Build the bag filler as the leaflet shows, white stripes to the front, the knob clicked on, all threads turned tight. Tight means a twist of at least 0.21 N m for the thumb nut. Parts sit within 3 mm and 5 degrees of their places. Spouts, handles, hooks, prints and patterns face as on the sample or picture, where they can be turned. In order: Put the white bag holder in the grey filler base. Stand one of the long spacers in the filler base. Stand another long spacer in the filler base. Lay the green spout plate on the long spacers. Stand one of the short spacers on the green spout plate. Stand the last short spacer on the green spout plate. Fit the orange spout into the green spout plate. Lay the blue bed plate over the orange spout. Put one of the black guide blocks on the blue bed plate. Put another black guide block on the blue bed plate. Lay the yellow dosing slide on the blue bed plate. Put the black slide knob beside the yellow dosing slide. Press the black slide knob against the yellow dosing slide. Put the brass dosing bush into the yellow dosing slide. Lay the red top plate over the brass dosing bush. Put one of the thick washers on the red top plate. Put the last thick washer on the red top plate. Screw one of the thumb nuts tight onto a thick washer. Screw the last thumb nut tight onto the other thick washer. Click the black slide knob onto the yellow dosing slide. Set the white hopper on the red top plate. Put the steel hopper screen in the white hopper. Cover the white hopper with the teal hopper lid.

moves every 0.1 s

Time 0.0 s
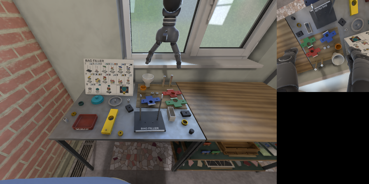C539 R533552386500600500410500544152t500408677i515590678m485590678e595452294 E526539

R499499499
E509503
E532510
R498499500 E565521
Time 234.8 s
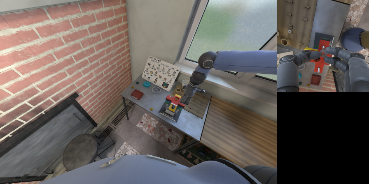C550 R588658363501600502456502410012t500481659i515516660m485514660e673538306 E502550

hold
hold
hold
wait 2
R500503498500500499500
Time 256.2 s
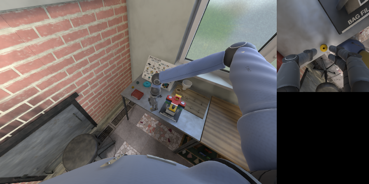C550 R531707377500600500529500404035t500470676i515528678m485528678e617559359 E502550

R499506499501497500500
R499505499501498500500
R499503499500498500500
R499502499
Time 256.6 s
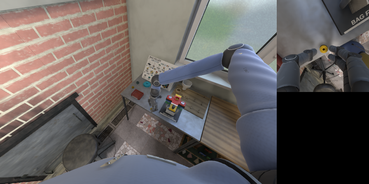C550 R531710376500600500532500405035t500470676i515528678m485528678e617561359 E502550

hold
hold
hold
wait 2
R500505500
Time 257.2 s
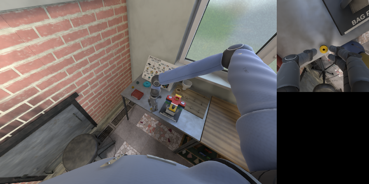C550 R531711376500600500533500406035t500470676i515528678m485528678e617562359 E502550

R500511500
R500513499t500504499i500498499m500498499
R499511498t500502500i500499500m500499500
R499506499t500504499i500497500m500497500
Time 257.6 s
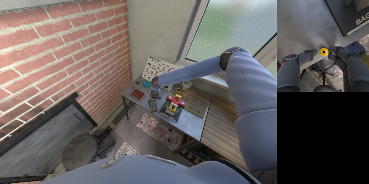C550 R531716376500600500533500406032t500472676i515527677m485527677e616565359 E502550

Rt500508498i500493499m500493499
Rt500512496i500490497m500490497
Rt500511497i500491498m500490498
Rt500509497i500492498m500492498
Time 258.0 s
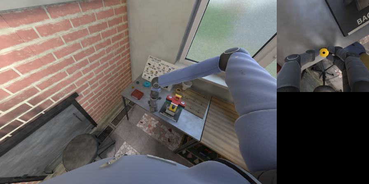C550 R531716377500600500533500406020t500479674i515521676m485522676e616566359 E502550

Rt500508498
hold
Rt500509497
Rm500493498
Ri500492498
hold
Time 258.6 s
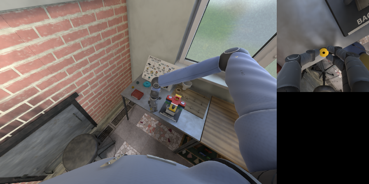C550 R531716377500600500533500406019t500479675i515521677m485521677e616566359 E502550

R499498499
R499493499
R499486499500498500500
R499475499500493500500e504481500
